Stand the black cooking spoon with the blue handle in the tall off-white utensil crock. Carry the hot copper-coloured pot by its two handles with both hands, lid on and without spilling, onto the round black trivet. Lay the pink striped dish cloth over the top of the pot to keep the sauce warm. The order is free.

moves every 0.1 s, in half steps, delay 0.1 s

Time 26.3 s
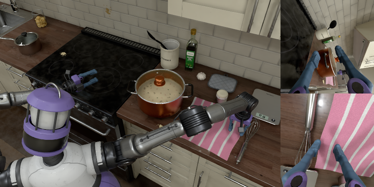C546 R599758424500600500416500554038e537676382 L423716497580509560512401498046e313691422

R493536501
R497524500
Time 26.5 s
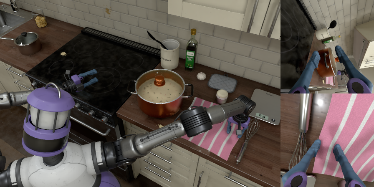C546 R598762424500600500415500553038e538677382 L423716497580509560512401498046e313691422

hold
R499510501
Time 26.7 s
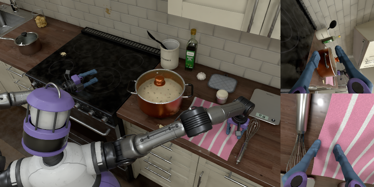C546 R598763424500600501415500553038e538677382 L423716497580508560512401498046e313691422

hold
hold
R497508503499500501490
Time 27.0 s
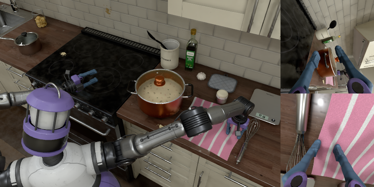C546 R598763424501600500415500553038e538677382 L423716497580508560512401498046e313691422

R494508503499500501490
R493510504501500501490
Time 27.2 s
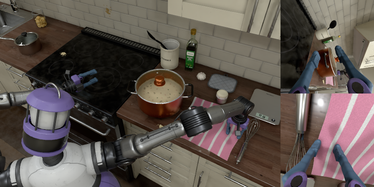C546 R598763425500600500415500553028e537677382 L423716497580509560512401498046e313691422

R494508503501500501490
R493510504500500503490
